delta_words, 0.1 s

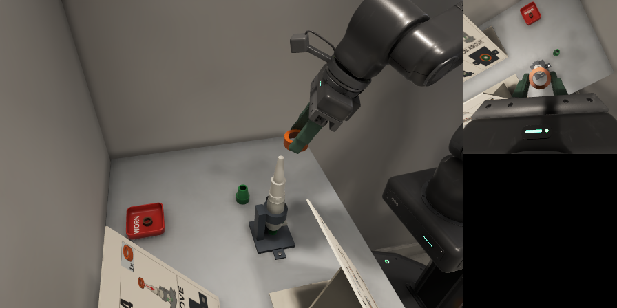R 116 373 487, -41 91 8, 20 0 98, 43. Camera 652, 0 65 76, 100 0 0

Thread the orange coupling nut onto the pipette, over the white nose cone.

R left 23 down 12 near 2 ccw 5 close 10
